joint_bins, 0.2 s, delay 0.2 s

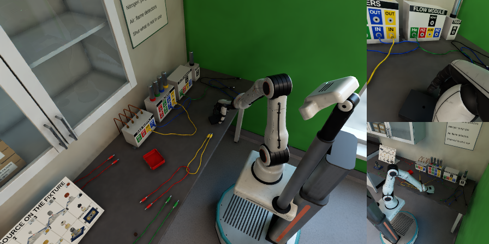R joints 47 16 130 92 23 -94, 506 -296 876, 25 28 -93, 73 -69 -1, 55, tips 21 14 177, 21 119 178, 9 62 105, -14 57 93, -30 56 83. Torso joints 508. Base. Camera 72 743 2049, 39 -55 -73, -85 -51 -7

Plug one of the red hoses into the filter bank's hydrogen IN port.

128 122 128 111 128 146 102 128 128 128 128 128 128 128 128 128 128 128 128 128 128 128 128 128 128 128
